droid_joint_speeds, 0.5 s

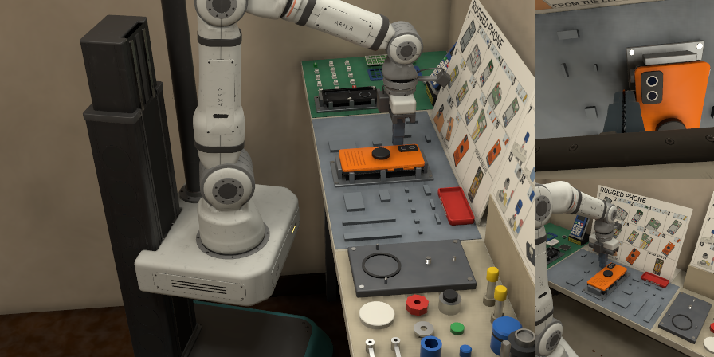R joints -21 -2 119 0 64 3, 405 131 41, -1 0 -100, 30 -95 0, 2. Torso joints 246. Camera 584 -1363 930, -25 80 -55, 96 26 -6

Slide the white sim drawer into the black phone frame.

[0.00, 0.00, 0.00, 0.00, 0.00, 0.00, 0.90, 0.000]
